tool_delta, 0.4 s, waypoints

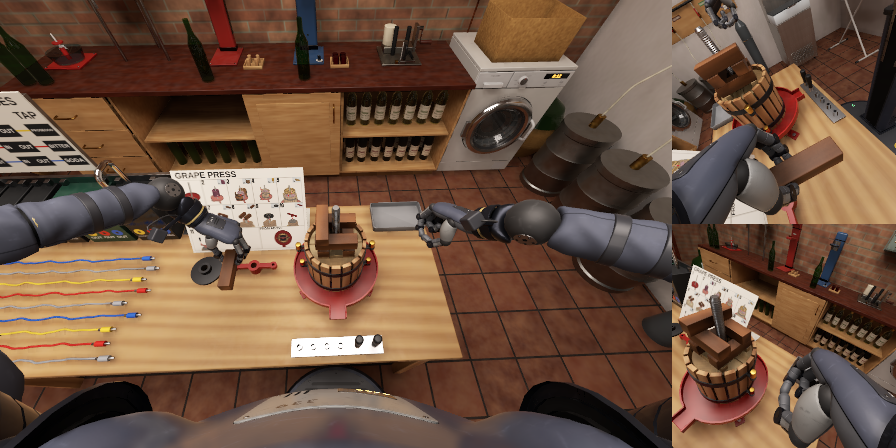R 198 508 315, -38 92 -10, -26 0 97, 0, tips 18 39 106, 20 51 107, 6 44 68, -10 41 61, -21 40 55. L -282 615 317, -8 97 -22, -100 -8 -2, 25, tips 15 -26 124, 24 -66 125, 7 -66 125, -10 -43 56, -22 -42 51. Base. Head 0 55. Camera 831, 0 82 57, 100 0 0

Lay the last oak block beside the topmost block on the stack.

R500500500500500500501t500501500i500498499m500500500r500500500l500500500 L452404391501501499486t501484495i499508498m500509497r500500500l500500500 B500500500
